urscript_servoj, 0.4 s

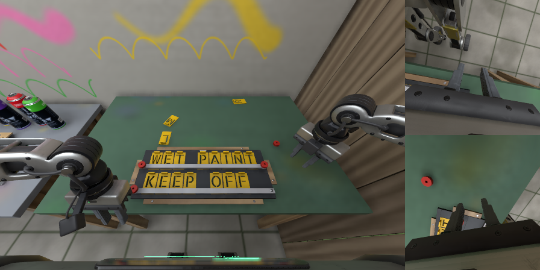R joints 61 77 -75 119 -101 82 101, 352 -334 89, 0 0 -100, -86 -51 0, 37. L joints 85 70 -114 143 -94 80 -107, 180 230 80, -34 0 -94, 0 100 0, 35. Torso joints 484. Base. Head 0 50. Camera 117 0 493, 65 0 -76, 0 -100 0
servoj([1.0717, 1.3487, -1.3038, 2.0770, -1.7712, 1.4317, 1.7631]) # right
rq_move(170) # right
servoj([1.4868, 1.2140, -1.9862, 2.4901, -1.6485, 1.3961, -1.8751]) # left
rq_move(175) # left
set_torso([0.484])
set_base([0.000, 0.000, 0.0000])
set_head([-0.0015, 0.8682])

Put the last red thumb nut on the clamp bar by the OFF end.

servoj([1.1069, 1.1647, -1.3014, 1.8216, -1.7826, 1.4635, 1.1744]) # right
rq_move(163) # right
servoj([1.4438, 1.2222, -1.9229, 2.4838, -1.7015, 1.2654, -1.3913]) # left
rq_move(168) # left
